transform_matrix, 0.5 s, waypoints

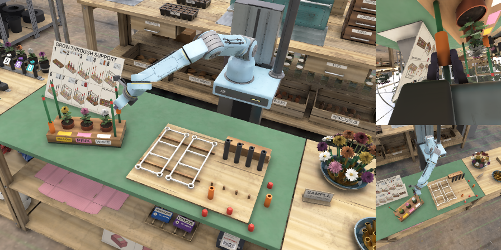R 634 -409 151, 0 -62 -78, 100 -1 1, 21. Base. Camera 1701 329 1064, -73 -27 -63, -39 92 5
matrix: 0.009 1.000 0.000 0.634 0.785 -0.008 -0.620 -0.409 -0.620 0.006 -0.785 0.151; gripper: 0.021
base: 0.000 0.000 0.000

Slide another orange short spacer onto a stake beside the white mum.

matrix: 0.003 1.000 -0.004 0.634 0.791 -0.005 -0.611 -0.409 -0.611 -0.001 -0.791 0.092; gripper: 0.031
